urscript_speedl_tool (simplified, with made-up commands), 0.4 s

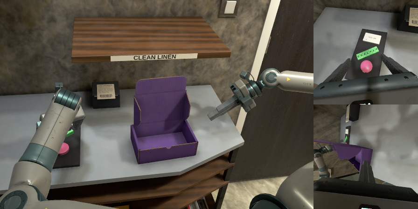R 257 719 926, -79 59 -20, 57 81 15, 0. L -310 744 825, -31 84 45, 84 2 55, 119. Base. Camera 827, 4 59 81, 100 -6 0

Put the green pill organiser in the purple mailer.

right: speedl(in_tool([0.000, 0.000, 0.000, 0.00, 0.00, 0.00]), a=5)
right: rq_move(255)
left: speedl(in_tool([0.039, 0.033, 0.040, 0.28, 0.21, -0.44]), a=5)
left: rq_move(0)
set_base([0.000, 0.000, 0.000])
